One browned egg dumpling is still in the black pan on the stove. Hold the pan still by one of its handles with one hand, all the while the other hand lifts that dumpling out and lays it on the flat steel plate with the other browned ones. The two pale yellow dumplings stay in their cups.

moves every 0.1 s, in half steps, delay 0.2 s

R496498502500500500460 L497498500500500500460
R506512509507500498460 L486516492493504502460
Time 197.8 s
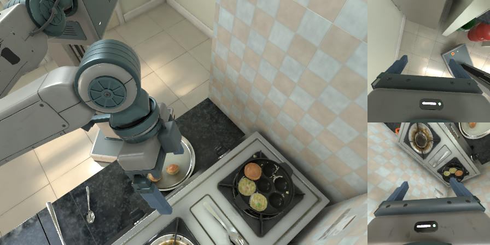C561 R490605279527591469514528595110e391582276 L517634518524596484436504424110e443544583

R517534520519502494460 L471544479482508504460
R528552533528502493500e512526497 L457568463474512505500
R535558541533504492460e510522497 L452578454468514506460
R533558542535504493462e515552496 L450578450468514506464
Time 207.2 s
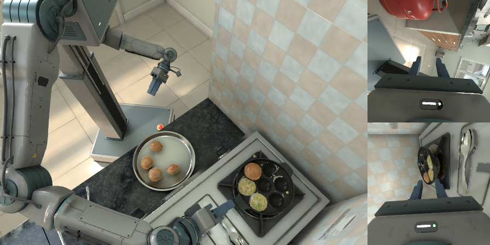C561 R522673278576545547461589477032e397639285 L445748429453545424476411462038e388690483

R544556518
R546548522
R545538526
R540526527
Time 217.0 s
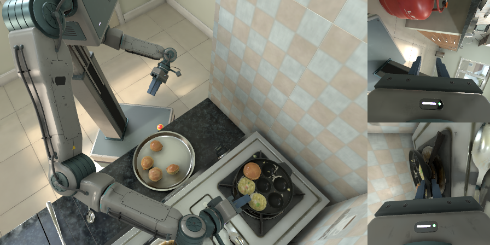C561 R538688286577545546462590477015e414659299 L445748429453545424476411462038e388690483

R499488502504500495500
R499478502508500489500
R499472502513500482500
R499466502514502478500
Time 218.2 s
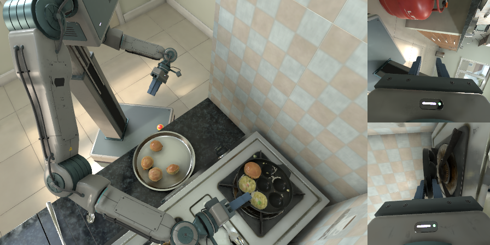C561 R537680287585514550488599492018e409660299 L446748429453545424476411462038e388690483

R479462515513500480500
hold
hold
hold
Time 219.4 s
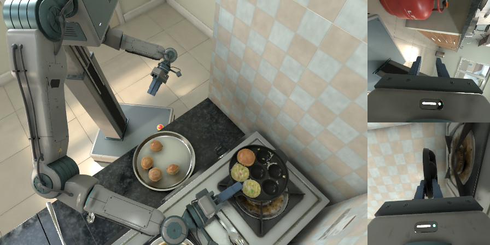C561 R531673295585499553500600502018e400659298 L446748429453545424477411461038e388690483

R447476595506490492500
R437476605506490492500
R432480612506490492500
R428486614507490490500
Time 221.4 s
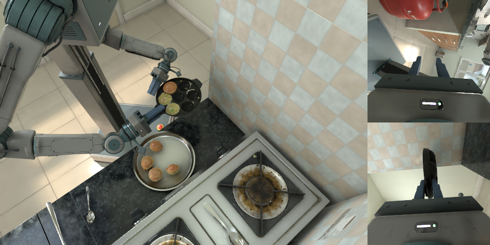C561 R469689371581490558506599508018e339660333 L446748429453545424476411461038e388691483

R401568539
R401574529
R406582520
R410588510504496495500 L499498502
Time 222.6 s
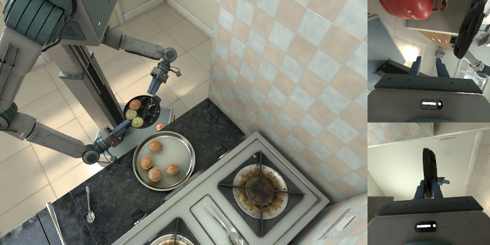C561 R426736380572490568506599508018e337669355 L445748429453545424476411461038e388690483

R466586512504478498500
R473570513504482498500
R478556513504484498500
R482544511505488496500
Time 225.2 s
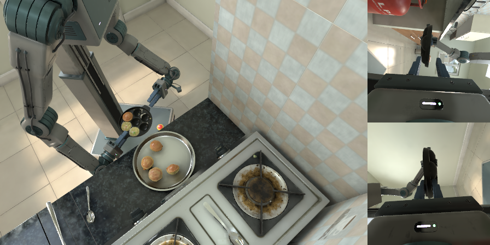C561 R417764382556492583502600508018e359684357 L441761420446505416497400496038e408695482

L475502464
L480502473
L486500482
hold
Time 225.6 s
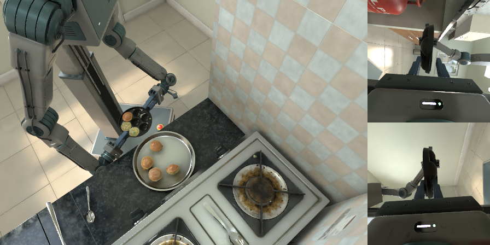C561 R417764382556491583502600509018e360684357 L436762412446505416498400496038e407694478

hold
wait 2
L500498503500500500462
hold
hold
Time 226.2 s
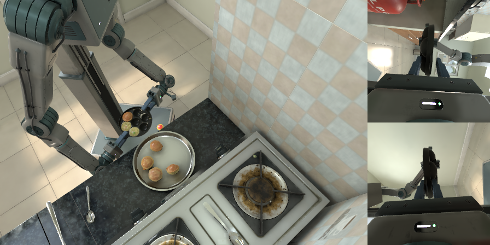C561 R417764382556491583502600509018e360684357 L435762411446505416498400496038e406694477

hold
hold
hold
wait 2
R500492503505500496500
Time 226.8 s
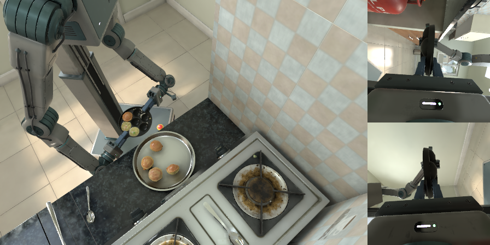C561 R417764382556491583502600509018e360684357 L435762411446506416497400495017e406694477

hold
hold
hold
R500494503500500500540
R499494502500500500540
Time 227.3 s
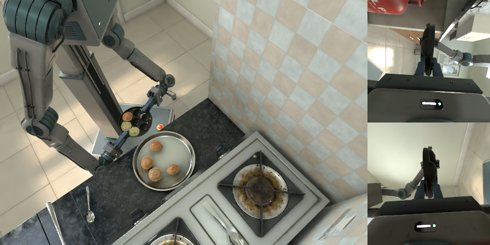C561 R417764382556492583502600509018e359684357 L435762411446506416497400494017e405694477

R499494502500500500540
R499496502502500497540
R500496503502500497540
R500498503501500498524
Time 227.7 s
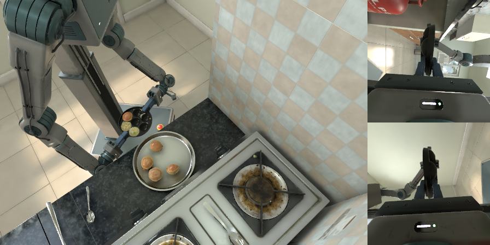C561 R417763382556493583501600508039e358684357 L435763411446507416496400494017e405694477

hold
hold
hold
hold
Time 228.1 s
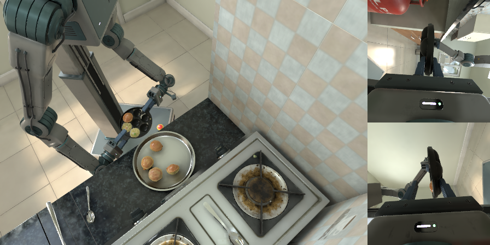C561 R417763382556492583502600508063e359684357 L435763411446508416496400493018e405693477

R492498491
R479500472
R463502453497500500500
R450500440490500500500
R443496450480500503500
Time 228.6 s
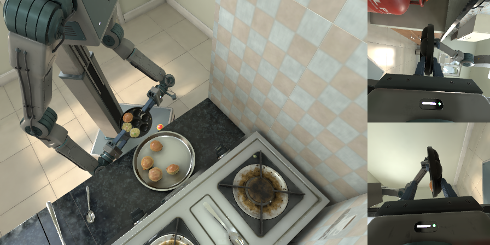C561 R415763380555492583502600508063e359683355 L435763411446508416496400493018e405693477

R444490471468498503500
R452484494459498505500 L496492502492498504500
R463478510455498504500 L493492502492492504500
R474474518454498505500 L490494503492486504500
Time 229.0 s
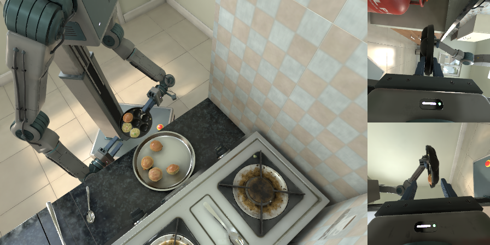C561 R406763372555504583500600496063e348676349 L435763411447508416496400493018e405693477

R488472523454498505500 L489494502493482502500
R498472526454500505500 L487494500493480502500
R509472529453500503500 L484494501495478504500
R516474529453498503500 L483494502494476505500
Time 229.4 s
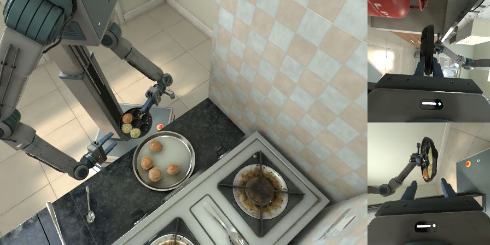C561 R402759375553528580497595469063e333662348 L434763411454508412496400494018e400693479

R520476527453498503500 L483492502492474504500
R521480523454498505500 L483492502492472504500
R518482519454500505500 L482494501493472502500
R515486516454500505500 L482494501493472502500
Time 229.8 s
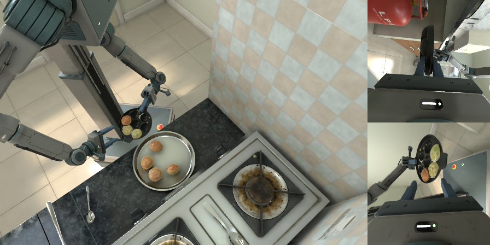C561 R404755380551550569495582444063e324653350 L432763411468507405497400493018e391691481

R510488513455498504500 L483494502492472501500
R509492512453498503500 L483492502490474503500
R509494512453498503500 L484494505492474501500
R510494517452498504500 L485494504492476501500
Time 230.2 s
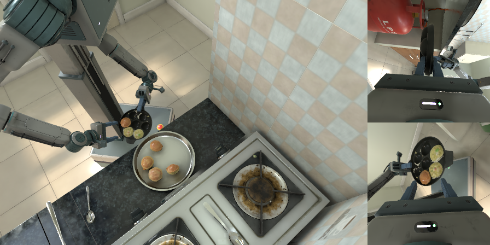C561 R407753382549569554493564424063e319648356 L429763411486507401499400493018e382688482

R510494520454498505500 L486494505492478501500
R514494528452498504500 L488492503492480501500
R518492536452498504500 L489492504492482501500
R522490544454498505500 L490492503493486500500
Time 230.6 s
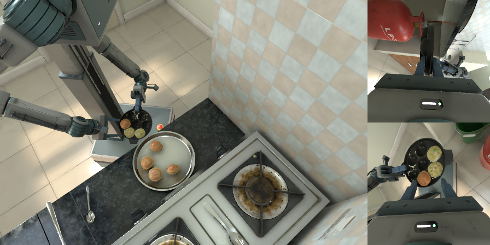C561 R408753385546582533493541409063e316647373 L426764412500506400500400494018e376686482

R524488548455500507500
R522490541464500505500
R514494525
hold
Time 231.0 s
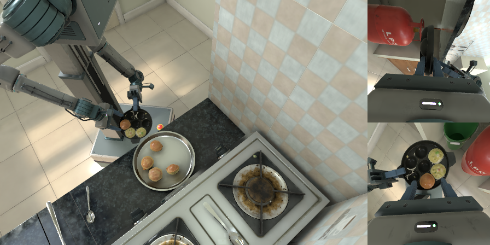C561 R412751392543590510492515401063e319646404 L425763412508506401500400494018e373684482

hold
hold
R500498500
hold
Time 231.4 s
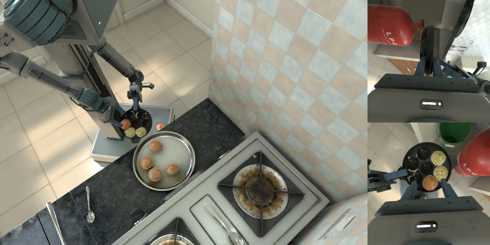C561 R413751394542590504492509401063e321646408 L425764412508506401500400494018e373684482

hold
R502500501
R502502501
hold
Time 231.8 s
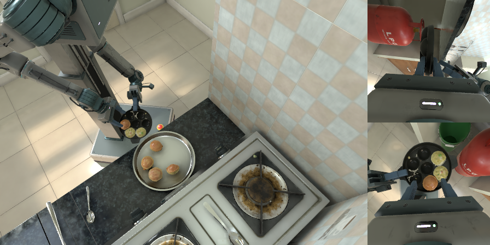C561 R413751394543590504492509401063e321646408 L425764412508506401500400494018e373684482

hold
R502498501
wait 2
R499518502504502501500
R497538500510502503500
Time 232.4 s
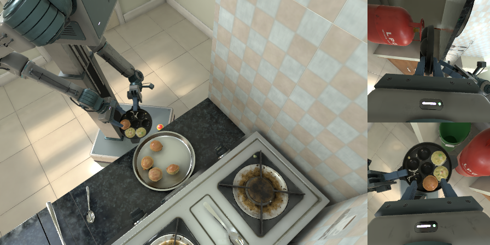C561 R414751394543590505492509401063e321646408 L425764412508506401500400494018e373684482

R496550502510502503500
R496550502509502502500
R498542503506502502500
R498534503
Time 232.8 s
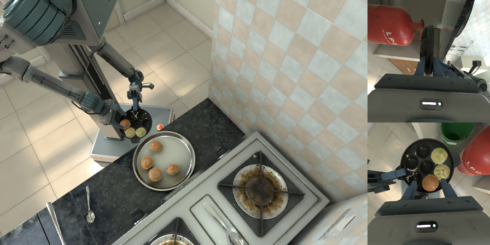C561 R413757394542590508491513401063e322651403 L425764412508506401500400494018e373684482

R500526503
R500522503
R500514503
hold
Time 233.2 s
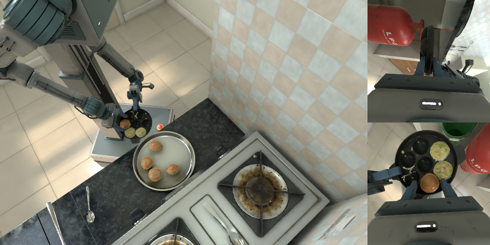C561 R413763395541591510490515402063e324654401 L425764412508506401500400494018e373684482

hold
hold
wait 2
R498500499
hold
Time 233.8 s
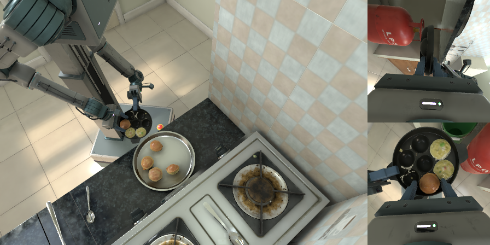C561 R413765395541591510490515402063e324655401 L425764412508506401500400494018e373684482

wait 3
R500498500500500500497
hold
hold
R502498501500500500496
hold
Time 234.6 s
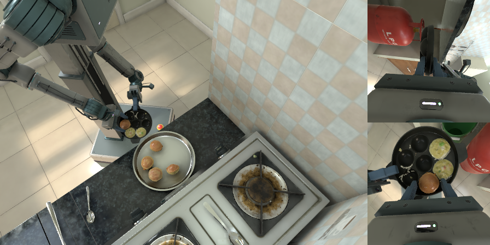C561 R413765395541591510490515402063e324654401 L425764412508506401500400494018e373684482

R502498501500500500497
hold
R500500500500500500497
hold
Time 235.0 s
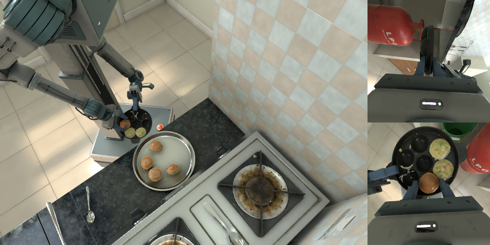C561 R413765395541591510490515402056e324655401 L425764412508506401500400494018e373684482

R500498500500500500497
hold
hold
R502494501
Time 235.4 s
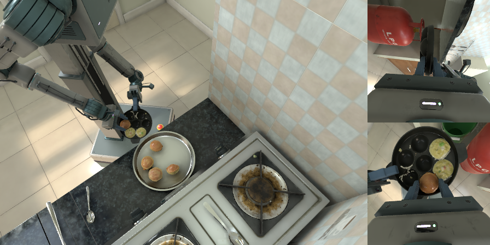C561 R413765395541590510490516402051e324655401 L425764412508506401500400494018e373684482

R500484500
R500474500499500502497
R501464498499500502496
R502454497
R501444496
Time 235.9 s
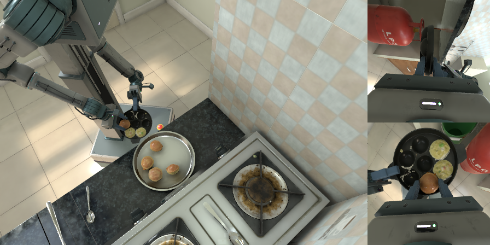C561 R413762395541591510490515402048e323653402 L425763412508506401500400494018e373684482

R501448496
R502466497
hold
hold
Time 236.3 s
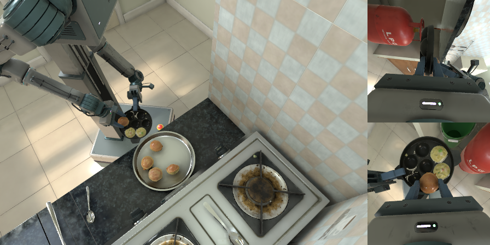C561 R413754394541591510490515402048e320648403 L425764412508506401500400494018e373684482

R500498500
hold
R503494500
R516480495498504499500
R535460486498506499500
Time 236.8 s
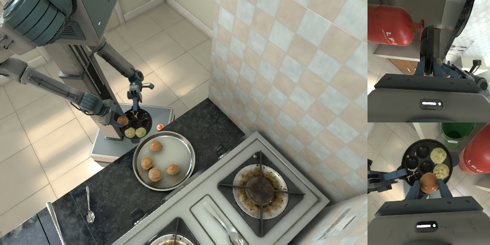C561 R413753394541591510490515402048e320648403 L425763412508506401500400494018e373684482

R556438475498510499500
R573424465496512499500
R582418456496514499500
R589416451494514501500
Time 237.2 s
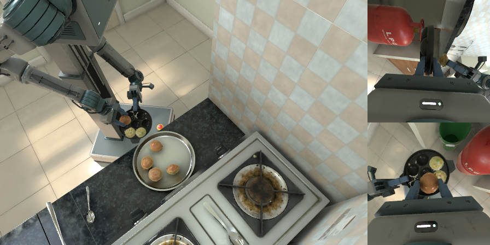C561 R421744390542591507486514402048e321650403 L425763412508506401500400494018e373684482

R588416448496514499500
R588414448496514499500
R584412450497512500500
R585408453497510500500
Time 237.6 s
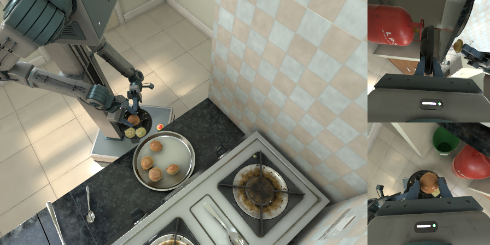C561 R436730381542591501478511403048e327659398 L425763412508506401500400494018e373684482

R581404455497510500500
R581404455497510500500
R583410449496510499500
R587422443496510499500
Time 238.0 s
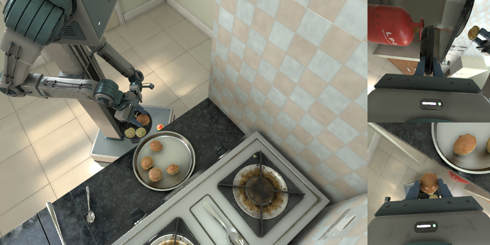C561 R449714373542591497471510405048e338672387 L425763412508506401500400494018e373684482

R590442430496512499500
R590462420497512500500
R588488408497512500500
R586508404496512499500
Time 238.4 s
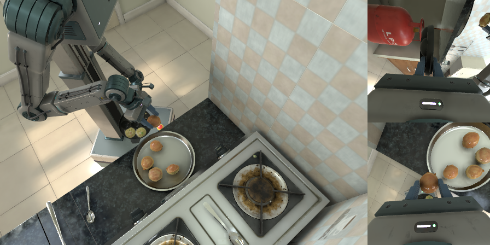C561 R464703361541591492465508407048e357684364 L425763412508506401500400494018e373684482

R576528407496512499500
R566542417496512499500
R545552443
R524558471
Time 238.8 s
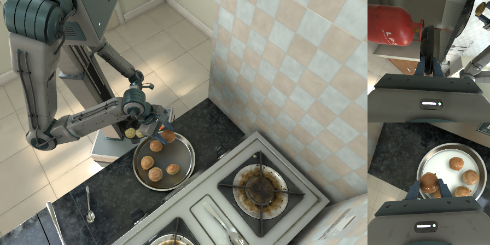C561 R478707345540591488459506409048e370683340 L425764412508506401500400494018e373684482

R507554490
R500546500
R499536502
R498528503
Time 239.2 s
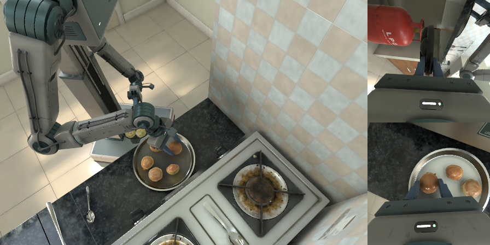C561 R481717340540591486457506410048e371684340 L425764412508506401500400494018e373684482

R499516502
hold
hold
hold
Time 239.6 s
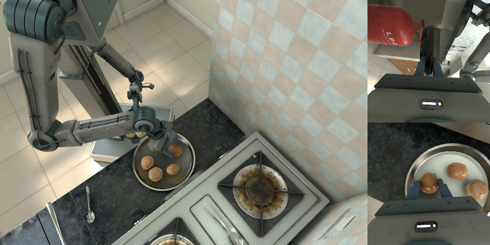C561 R481721340540590486457506410048e370684342 L425764412508506401500400494018e373684482

R499498502500502500512
hold
hold
hold
hold
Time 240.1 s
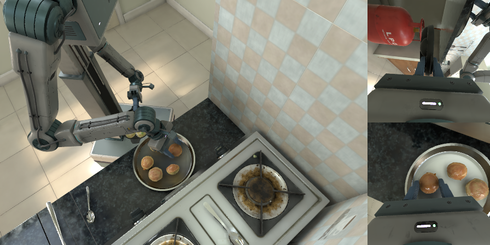C561 R481721340540590486457506410060e370684343 L425764412508506401500400494018e373684482

hold
R499484504
R498460503
R491432508
R480410513503498500500
R457414528511498498500
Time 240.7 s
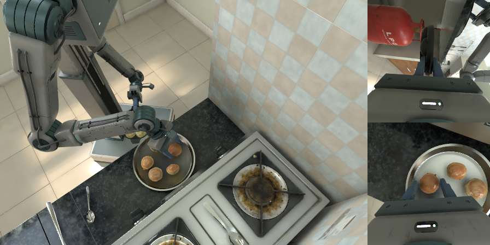C561 R481718341540590486457506410060e371684340 L425764412508506401500400494018e373684482

R425440547521498495500
R419470552522498497500
R441488539517498498500
hold
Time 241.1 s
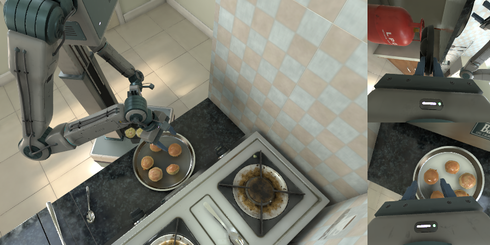C561 R473705345542591493457513410060e362674328 L425764412508506401501400494018e373684482

hold
hold
hold
R458502523512498497500
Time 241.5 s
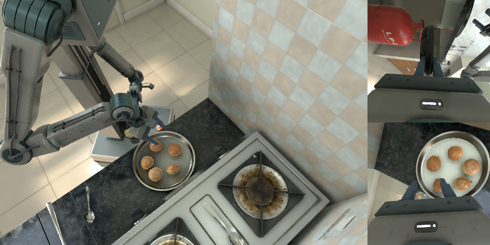C561 R468705349543590498458518411060e359671326 L425764412508506401500400494018e373684482

R418508546526496495500 L499492502493502500500
R386520560538496493500 L503492500492508501500
R380532561543496492500 L506492499490514500500
R384548559546494492500 L513490500490522500500
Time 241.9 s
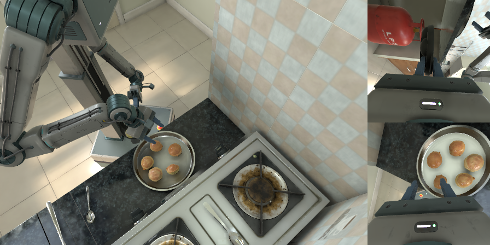C561 R460706353544589507460526412060e349658318 L425764412507506400501400494018e374685482

R392560555546494492500 L517490500490526500500
R401566546545494493500 L519490502490528500500
R407566541543496492500 L519492502490528500500
R415564534539496491500 L517492500490528500500
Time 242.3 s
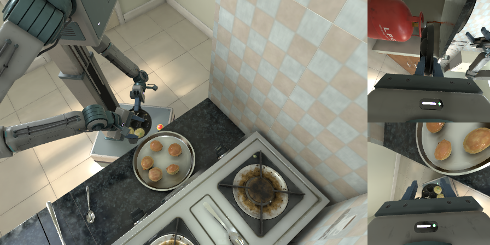C561 R441715363548582531464550421060e335637314 L427763412494505400500400495018e381688482

R423564527536498492500 L517490500490528500500
R428564524535498493500 L517490500489528502500
R430570520536496495500 L517490500490528503500
R429576515540496493500 L519492502490530503500
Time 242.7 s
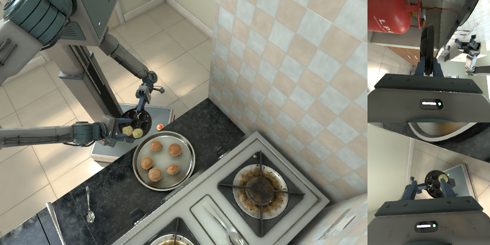C561 R426726369550570550469569435060e327636323 L430763412476503403499400497018e390691482

R432582504542494491500 L519490502490530503500
R435586494543496489500 L519490502490530503500
R448578483540496490500 L517490500490526503500
R458568479533498492500 L514492501490522503500
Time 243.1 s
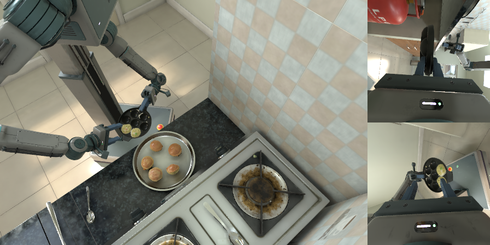C561 R414740370551555566473583452060e326645333 L433763412459501409500400499018e401693480

R475544484524498495500 L510492503492514504500
R486524492 L506492502492508504500
hold
R498500503
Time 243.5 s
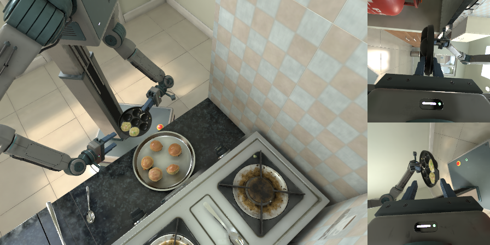C561 R407752367553539575478592468060e330655338 L435762412448500415500400501018e409694478

hold
hold
R502514507512500491478
R504528511525500483500
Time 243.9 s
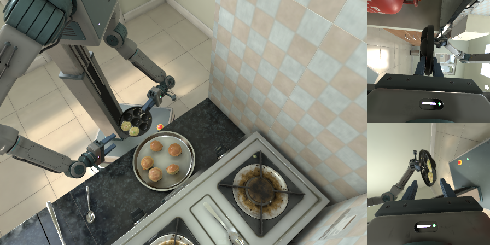C561 R407752367553538576478592469060e331655338 L435762412447499415500400501018e409694478

R508540516533502475500
R508540519536502475500
R509542522537502473500
R513538527535500476500
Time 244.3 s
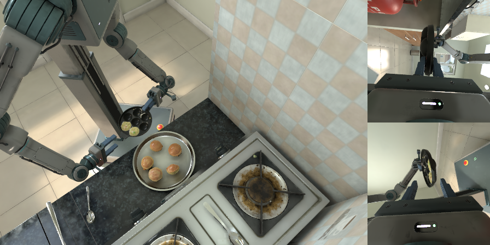C561 R407757369556522580488598482057e340667345 L435762412447499415500400501018e409694478

R523526539526500482500
R535514551514500491500
R535504553505500496500
R531500548
